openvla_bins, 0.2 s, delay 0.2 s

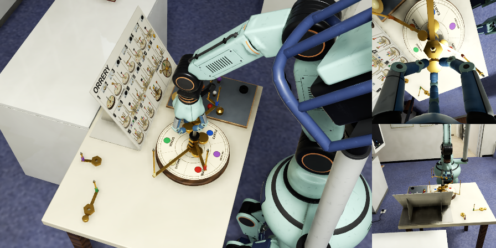R 6 6 1297, -1 54 84, 21 82 -53, 24, tips 0 -20 145, 19 9 145, -16 9 144. Base. Camera 1265, 4 -57 -82

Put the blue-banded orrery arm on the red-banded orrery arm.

127 130 131 128 128 129 16 128 128 128 128 128 128 128 128 128 128 128 128
